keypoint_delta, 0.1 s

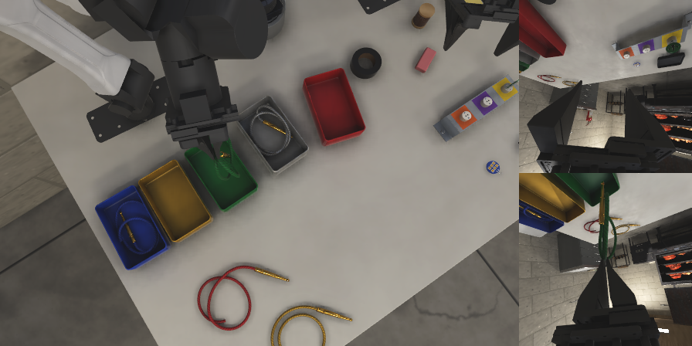R -66 520 136, 15 68 -72, 98 -1 20, 4. L 327 551 312, -6 80 -60, 99 -3 -14, 75. Camera 720, -1 98 20, 100 1 0

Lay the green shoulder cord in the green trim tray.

R500500500504500501496500499 L500500500500500500500500500
